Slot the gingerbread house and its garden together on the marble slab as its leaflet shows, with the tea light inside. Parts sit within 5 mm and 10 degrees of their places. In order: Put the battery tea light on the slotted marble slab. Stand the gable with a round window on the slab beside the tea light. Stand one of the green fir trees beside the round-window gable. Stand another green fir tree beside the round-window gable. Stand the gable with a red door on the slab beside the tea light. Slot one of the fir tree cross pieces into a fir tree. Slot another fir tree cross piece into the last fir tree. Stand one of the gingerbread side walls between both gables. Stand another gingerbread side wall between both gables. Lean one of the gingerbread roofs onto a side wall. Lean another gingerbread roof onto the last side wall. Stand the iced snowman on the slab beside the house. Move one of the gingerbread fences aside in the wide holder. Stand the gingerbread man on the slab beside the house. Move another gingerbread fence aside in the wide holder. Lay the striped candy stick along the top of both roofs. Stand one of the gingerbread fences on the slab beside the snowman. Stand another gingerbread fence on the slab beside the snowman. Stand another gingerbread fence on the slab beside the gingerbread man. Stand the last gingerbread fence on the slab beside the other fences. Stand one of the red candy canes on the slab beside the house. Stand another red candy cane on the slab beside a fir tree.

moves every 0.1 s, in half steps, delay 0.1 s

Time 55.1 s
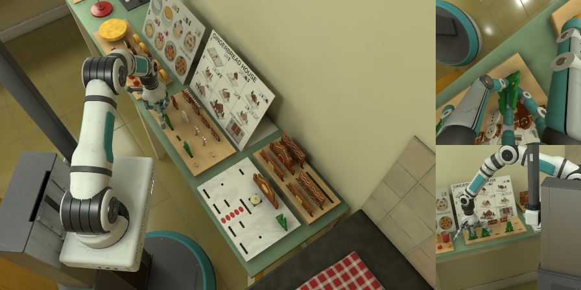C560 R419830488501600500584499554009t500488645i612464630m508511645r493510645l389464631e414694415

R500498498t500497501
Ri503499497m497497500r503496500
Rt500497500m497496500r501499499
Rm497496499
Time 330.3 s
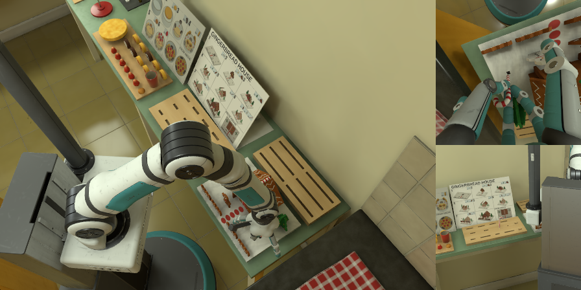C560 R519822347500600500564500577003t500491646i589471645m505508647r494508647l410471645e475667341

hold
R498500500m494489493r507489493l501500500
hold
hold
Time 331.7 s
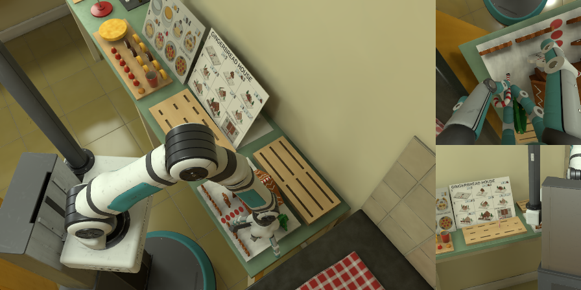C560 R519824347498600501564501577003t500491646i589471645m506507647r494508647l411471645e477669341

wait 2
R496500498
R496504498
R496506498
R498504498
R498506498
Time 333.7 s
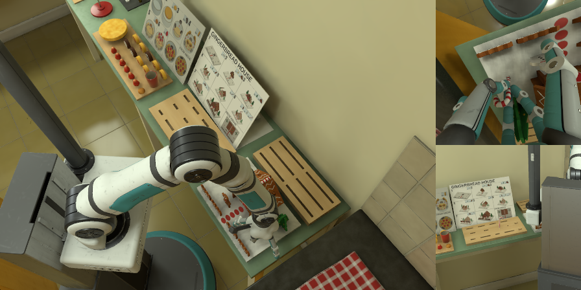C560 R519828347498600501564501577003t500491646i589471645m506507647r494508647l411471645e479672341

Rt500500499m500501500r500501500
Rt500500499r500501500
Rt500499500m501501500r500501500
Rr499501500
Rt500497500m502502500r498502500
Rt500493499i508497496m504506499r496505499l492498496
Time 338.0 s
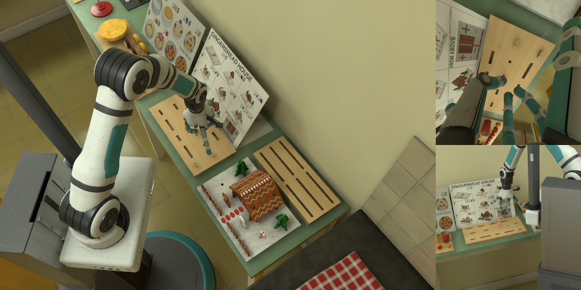C560 R465807447497600507400497496021t500481647i613463629m511515646r489515647l392465633e439662387

R474532545504468500500
R485528522504484500500
R495518507502494500500
hold
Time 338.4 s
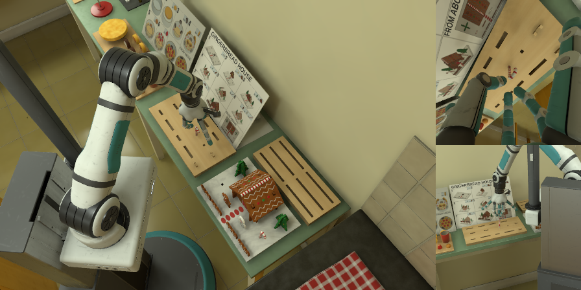C560 R460813456495600508403497476021t500481647i613463629m511515646r489515647l392465633e437669395

R498504498
hold
hold
hold
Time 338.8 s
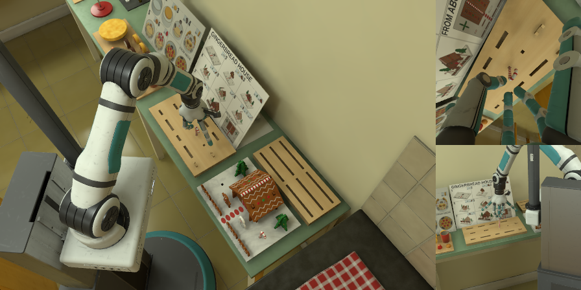C560 R460814456494599508403497475021t500481647i613463629m511515646r489515647l392465633e438670395

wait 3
R498506498
R498516498
R498532498
R500542498
R500544498
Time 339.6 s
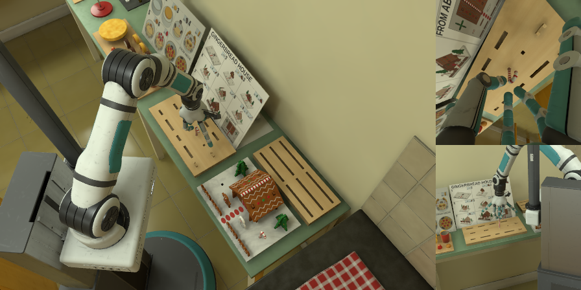C560 R460818456494600508403497475021t500481647i613463629m511515646r489515647l392465633e438672397

R499538496t500502500m500499501r502498500
R499526496t500502499m500499500r501499499
R498514498t500505497i497501502m498497498r503496497l497499497
R500506500t500503500i499500500m498498500r502497500l496499496
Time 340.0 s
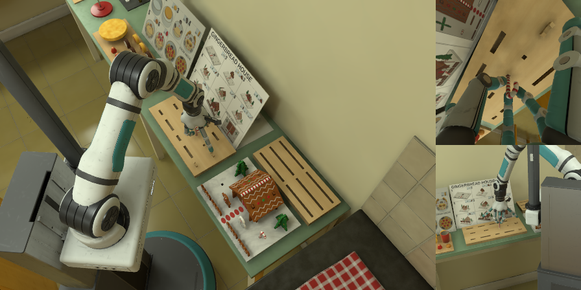C560 R460826456494600508403497475019t500483646i613463629m511515647r490514647l392465633e440678400

Rt500503501i501500499m497497501r502497501
R498498498m498498501
Rt500504501m497496500r503496500
Rt500505500m497495500r503496500
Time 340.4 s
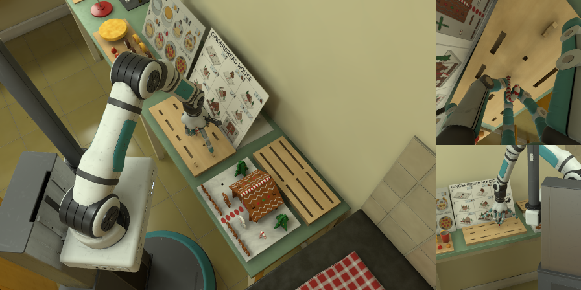C560 R460827456494600508403497475012t500486646i613464629m509512647r492511647l392465633e440679401

Rt500505500m497495500r503495500
Rt500504500m496495499r504495501
Rt500503498i499500501m497497498r503497498
Rt500508494i496501503m495494495r505494494l498499498
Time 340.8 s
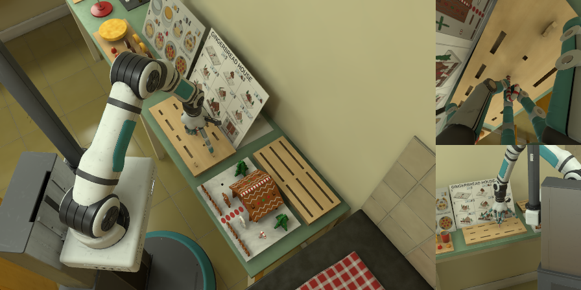C560 R460827456495599508403497475005t500490648i613464629m507508648r494508649l392465633e440678401

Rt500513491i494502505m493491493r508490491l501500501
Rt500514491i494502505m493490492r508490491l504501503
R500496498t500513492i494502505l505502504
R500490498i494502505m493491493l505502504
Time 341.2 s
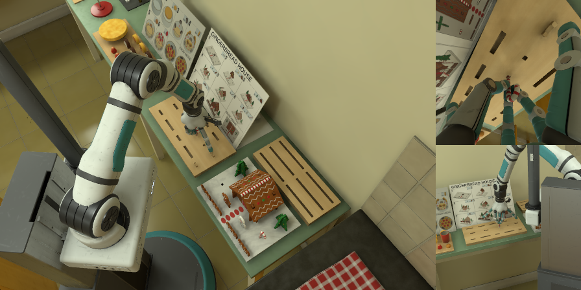C560 R460827456494600508403497475003t500491646i608465633m506507647r494507647l394465635e440679401

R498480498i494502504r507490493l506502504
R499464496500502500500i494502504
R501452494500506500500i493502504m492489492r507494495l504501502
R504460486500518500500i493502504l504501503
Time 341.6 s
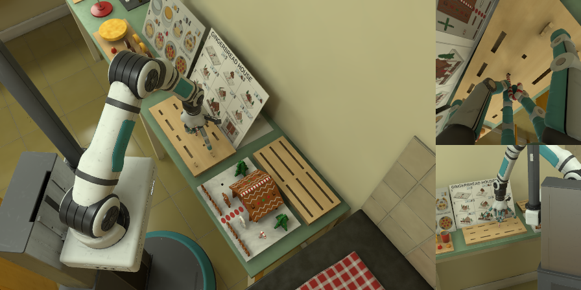C560 R460823456495599508403497476002t500491646i601467638m507509647r495504645l401468640e439676399

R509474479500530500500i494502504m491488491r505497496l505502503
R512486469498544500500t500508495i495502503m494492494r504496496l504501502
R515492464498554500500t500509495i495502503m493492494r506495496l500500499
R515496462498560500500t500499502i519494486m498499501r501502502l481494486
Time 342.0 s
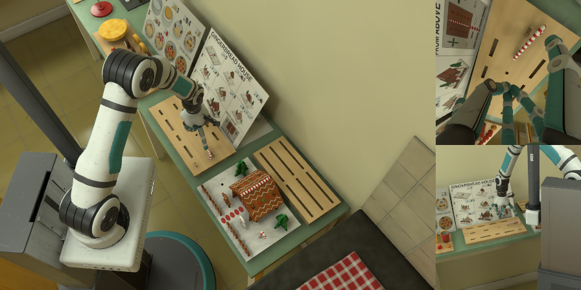C560 R462817451497600509400497502000t500494645i593470643m506506646r495504644l406469643e439669394

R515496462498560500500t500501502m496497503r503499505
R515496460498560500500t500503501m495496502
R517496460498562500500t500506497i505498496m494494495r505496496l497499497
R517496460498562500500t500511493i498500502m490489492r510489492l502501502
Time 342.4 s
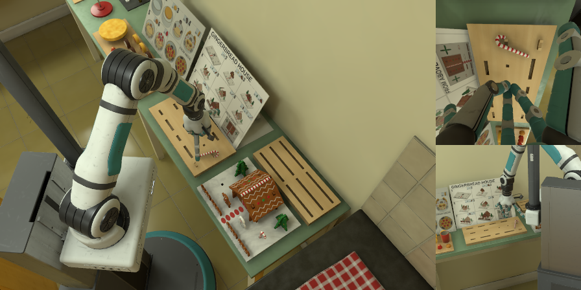C560 R466817444500600509409497540001t500494647i610464631m507507651r493506651l389464631e440667392

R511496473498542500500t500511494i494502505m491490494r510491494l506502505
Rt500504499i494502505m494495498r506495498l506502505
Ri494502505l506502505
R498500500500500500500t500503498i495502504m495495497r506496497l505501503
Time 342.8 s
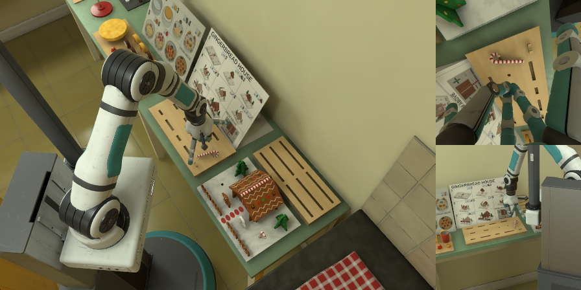C560 R468816438503600507425497566000t500495647i607465634m506505651r494505651l393465634e441665390

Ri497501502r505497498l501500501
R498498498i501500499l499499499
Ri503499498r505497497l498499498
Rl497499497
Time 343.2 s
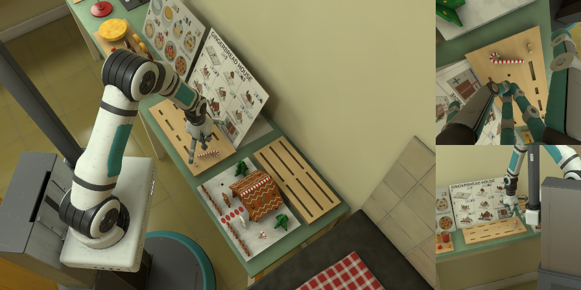C560 R468817439503600507425497566000t500494647i603467637m507505651r494504651l395466636e441666390

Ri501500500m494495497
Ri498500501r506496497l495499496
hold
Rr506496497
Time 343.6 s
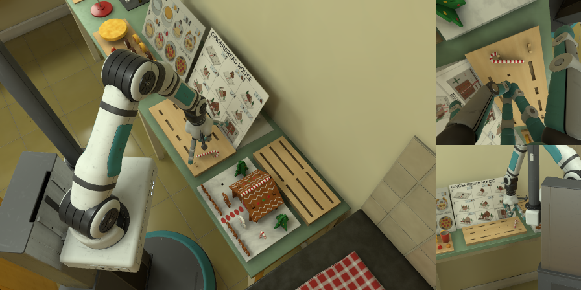C560 R468816439503600507425497566000t500494647i604466637m506505651r494505651l396466637e441665390

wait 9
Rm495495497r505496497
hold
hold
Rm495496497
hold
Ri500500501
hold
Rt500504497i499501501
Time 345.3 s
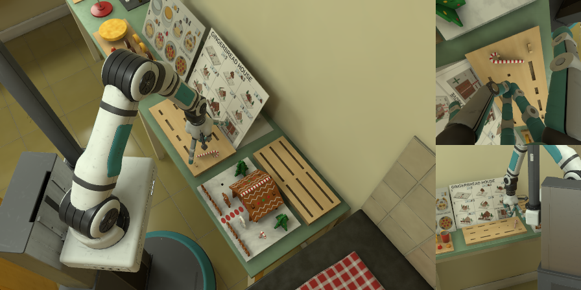C560 R468816439503600507425497566000t500494647i605466636m506505651r493505650l396466637e441665390

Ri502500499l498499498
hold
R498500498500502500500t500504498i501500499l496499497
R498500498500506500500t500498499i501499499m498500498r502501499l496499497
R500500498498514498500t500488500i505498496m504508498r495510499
